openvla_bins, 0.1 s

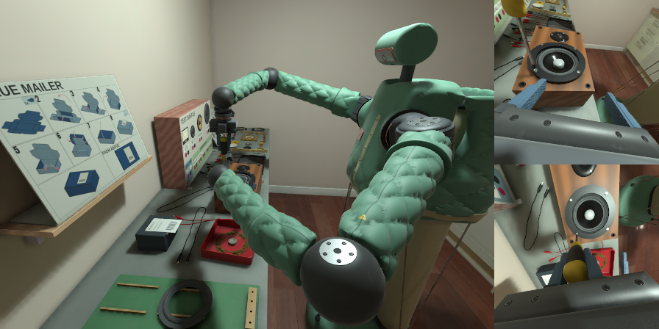R -99 -71 1006, -2 92 40, 100 5 -7, 29. L -27 79 973, 29 17 94, 94 15 -32, 110. Base. Camera 1443, 1 -92 -40

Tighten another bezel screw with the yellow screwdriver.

128 128 128 129 89 111 44 128 128 128 128 128 128 255 128 128 128
